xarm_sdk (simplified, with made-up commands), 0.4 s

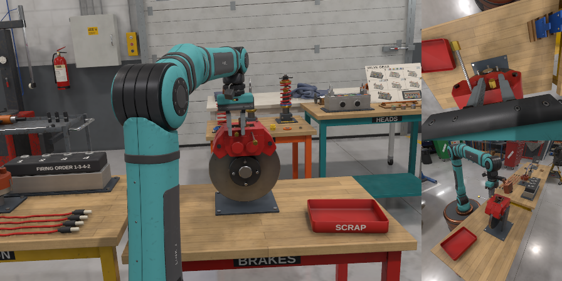R 680 -36 1035, 0 -1 -100, -26 96 -1, 30. Base. Camera -517 -306 1322, 93 28 -25, 27 -96 -6
arm.set_servo_cartesian([680.5, -36.1, 1034.9, -179.6, -0.4, -164.7])
arm.set_gripper_position(229)
base.move(0.0, 0.0, 0.0)

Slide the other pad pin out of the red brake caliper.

arm.set_servo_cartesian([680.8, -36.4, 1027.9, -179.7, -0.2, -164.7])
